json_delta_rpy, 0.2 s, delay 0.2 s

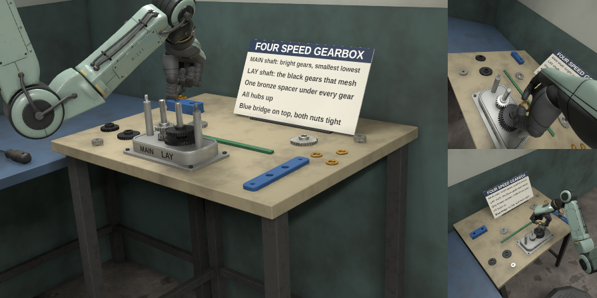R 516 -26 143, -7 13 -99, 87 50 0, 9, tips 22 36 129, 24 74 131, 8 54 76, -13 52 68. Base. Camera -426 -1104 494, 67 67 -32, 69 -72 -6

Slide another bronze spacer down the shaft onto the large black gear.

{"arm": {"position": {"x": -3.0, "y": 4.3, "z": -7.2}, "grip": 0.00}}
